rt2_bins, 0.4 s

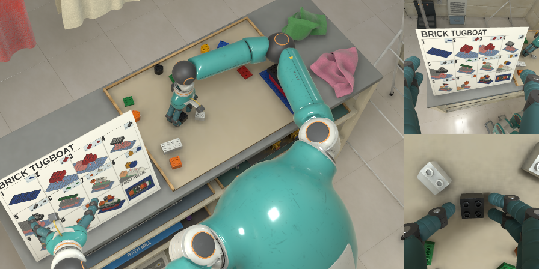R 494 -104 36, -1 1 -100, -12 99 1, 43, tips 0 -30 145, 12 29 147, -12 29 146. L 328 426 379, 73 -37 -58, -38 -92 11, 126, tips 0 75 145, 12 -74 147, -12 -74 147. Base. Camera -225 591 1720, 32 -36 -87, -68 -73 5

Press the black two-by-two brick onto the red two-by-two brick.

0 128 128 123 128 128 128 231 128 143 122 128 117 124 128 117 124 128 128 128 128 128 128 0 128 128 128 128 128 128 128 128 128 128 128 128
